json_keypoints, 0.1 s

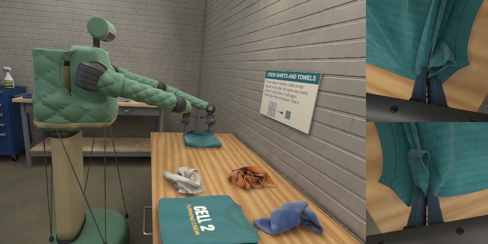R 707 378 838, 0 -26 -97, -3 -97 26, 5. L 921 371 840, 0 -26 -97, 1 97 -26, 4. Base. Camera 376 -1421 1387, 16 96 -24, 99 -15 7
{"right": {"points": [707.3, 408.9, 953.8, 707.3, 389.8, 834.7, 706.6, 366.0, 841.1]}, "left": {"points": [921.4, 402.3, 956.3, 921.6, 382.6, 837.3, 921.2, 359.3, 843.6]}, "base": [0.0, 0.0, 0.000]}

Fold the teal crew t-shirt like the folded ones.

{"right": {"points": [709.1, 408.6, 953.4, 709.9, 399.7, 831.9, 709.1, 359.3, 842.0]}, "left": {"points": [923.7, 401.8, 955.6, 924.4, 392.3, 834.2, 923.5, 352.4, 844.3]}}
